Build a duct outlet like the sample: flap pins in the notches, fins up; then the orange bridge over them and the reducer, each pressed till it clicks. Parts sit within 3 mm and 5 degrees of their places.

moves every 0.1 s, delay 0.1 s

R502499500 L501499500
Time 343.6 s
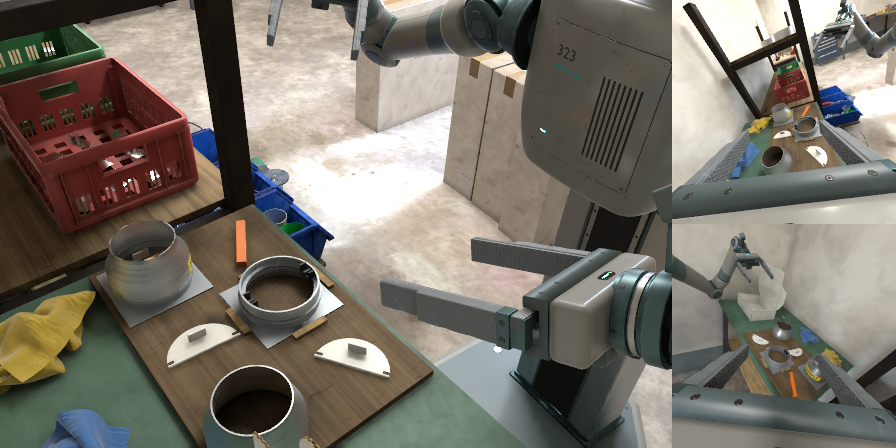C539 R491597484489541409402483504128e530635588 L524598355431535563571523566128e609649316

R502497500 L501497500
R502491500e499491500 L501491500e500492500
R501483500e499483500 L502483500e500484500
R501473500e498474500 L502473500e499475500
R502466500e497467501 L502466500e498469498
R502465500e497466501 L502466500e498468499
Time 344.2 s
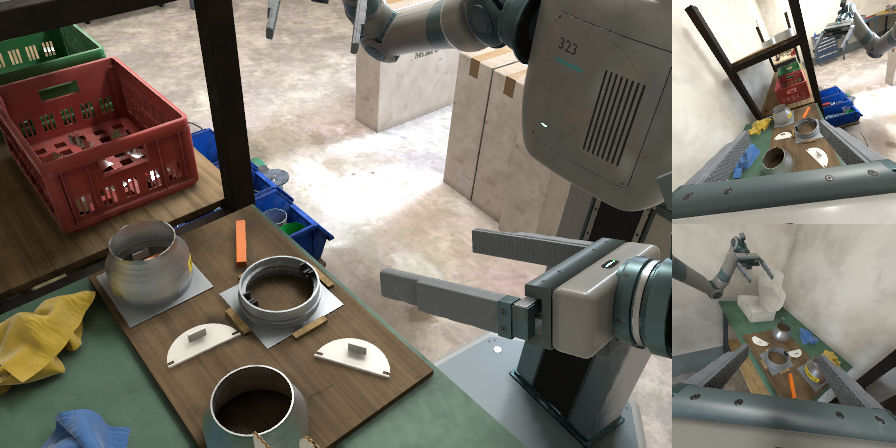C539 R491593484489541409401483504128e530631589 L524594355431535563571523566128e609645315

R502466500e498467501 L501467500e498468499
R501469500e499469500 L501470500e499471500
R501470500e499470500 L501470500e499471500
R501471500e499471500 L502470500e500472500
R502472500e500472500 L502472500e500473501
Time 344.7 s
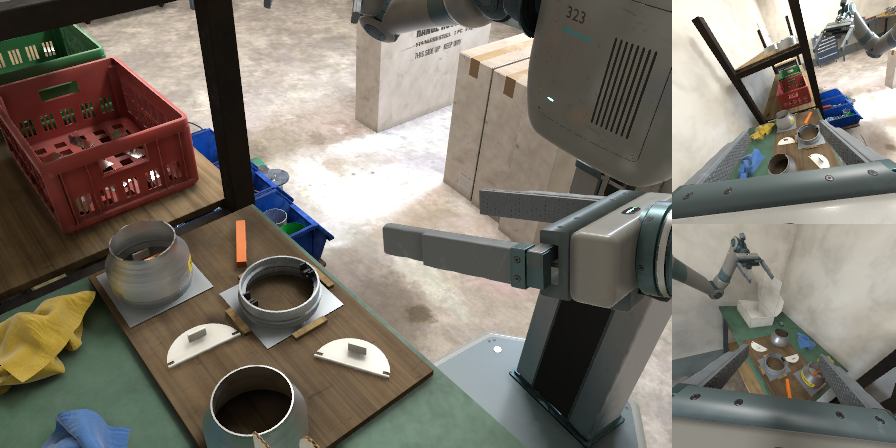C539 R491580484489541409401483504128e529619589 L524581355431535563571523566128e609633315

R502472500e500472500 L502472500e500473501
R502475500e502474500 L502475500e501475502
R502481500e503480499 L501481500e502480503
hold
hold
